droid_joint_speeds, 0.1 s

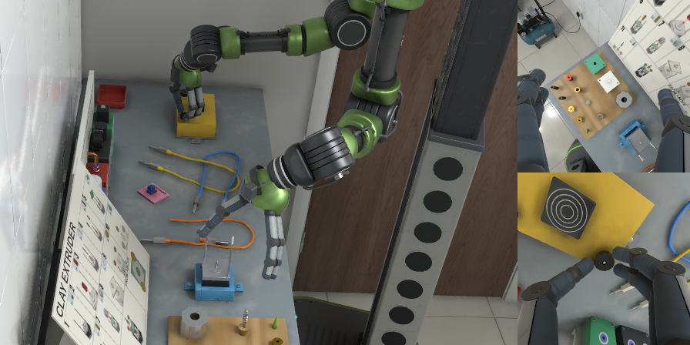R joints -19 9 75 -34 -66 -113, 535 -115 72, -4 3 -100, -79 62 4, 22, tips 0 -20 144, 12 18 145, -12 18 146. L joints 80 -12 127 47 -92 74, 248 583 285, 23 51 -83, 91 -42 0, 126, tips 0 75 145, 12 -74 147, -12 -74 147. Torso joints 845. Base. Camera 91 1661 1281, 10 -79 -60, -97 -21 12

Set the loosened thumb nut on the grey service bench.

[-0.01, 0.40, -0.53, 0.08, -1.18, 1.71, 0.80, 0.000, -0.012, 0.006, 0.000, 0.015, 0.004, 0.000, 0.016, 0.000, 0.00, 0.00, 0.00, 0.00, 0.00, 0.00, 0.00, 0.000, 0.000, 0.000, 0.000, 0.000, 0.000, 0.000, 0.000, 0.000, 0.000, 0.000, 0.000, 0.00]
